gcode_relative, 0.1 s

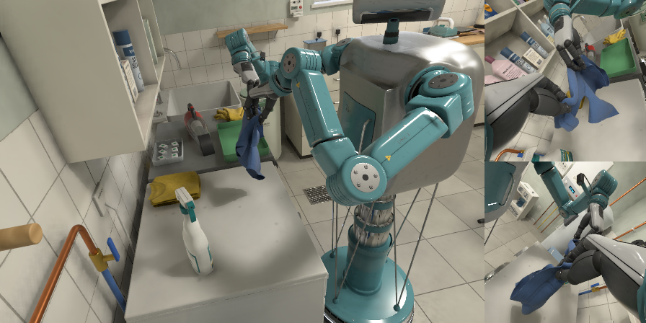R 438 -91 1197, 7 18 -98, -6 98 17, 0, tips 15 36 125, 21 50 126, 4 49 126. L 437 44 1203, 11 -14 -98, -64 75 -18, 0, tips 13 -49 123, 18 -63 126, 4 -65 125. Base. Camera 578 795 1555, -8 -84 -53, -98 16 -10

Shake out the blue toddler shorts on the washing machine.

T1 G91 G1 X-8.9 Y-2.3 Z-4.0
T2 G91 G1 X-8.2 Y-1.6 Z-3.7 A0.7 B0.2 C-0.5 S0.0
